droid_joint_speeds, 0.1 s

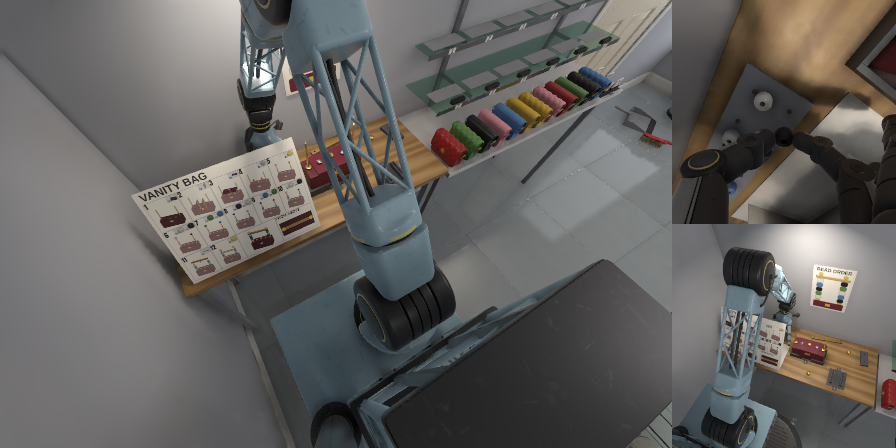R joints 0 36 3 108 10 41 145, 674 65 67, -8 14 -99, -87 -50 -1, 18, tips 0 -22 175, 30 112 167, 0 19 177, -30 112 167. Torso joints 464. Camera -1 170 799, 44 -25 -86, -49 -87 0

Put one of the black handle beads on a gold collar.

[-0.07, -0.36, -0.07, 0.07, -0.02, 0.00, 0.02, 0.98, 0.000, 0.000, 0.000, 0.000, -0.023, 0.018, 0.000, 0.000, 0.000, 0.000, -0.024, 0.018, 0.000]
